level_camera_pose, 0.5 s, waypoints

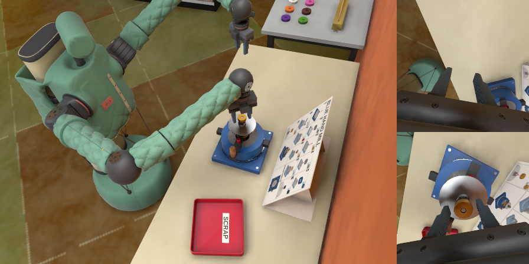R 46 1062 845, 0 100 0, 97 0 25, 52. L 74 1018 1209, 0 100 0, 59 0 -80, 44. Base. Camera 1288, -10 80 59, 99 12 0
R511765461500600500597500525052 L519755552500600500559500420044 B500500500

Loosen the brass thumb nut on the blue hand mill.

R511766461500600500592500539021 L519755552500600500558500419044
